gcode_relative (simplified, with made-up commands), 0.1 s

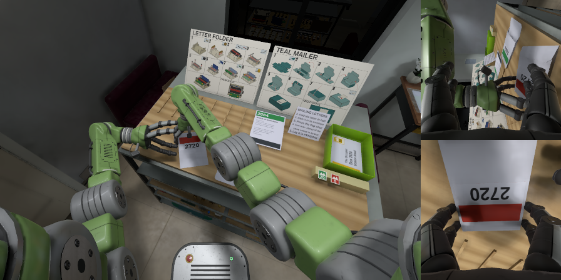R 592 91 30, 0 0 -100, -15 99 0, 118, tips 19 -68 146, 18 66 146, -18 67 146, -18 -68 145. L 500 139 150, 0 -99 -15, -2 15 -99, 126, tips 18 74 147, 18 -74 147, -18 -75 147, -18 74 147. Base. Head 0 55. Camera 106 2 711, 57 0 -82, 0 -100 0

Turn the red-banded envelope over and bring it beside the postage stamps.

T1 G91 G1 X0.0 Y0.0 Z0.0 A0.0 B0.0 C0.0 S100.2
T1 M100 (thumb) 0.0 6.8 0.9
T1 M100 (index) 0.0 -9.0 0.8
T1 M100 (middle) 0.0 -8.7 0.6
T1 M100 (ring) 0.0 9.1 0.4
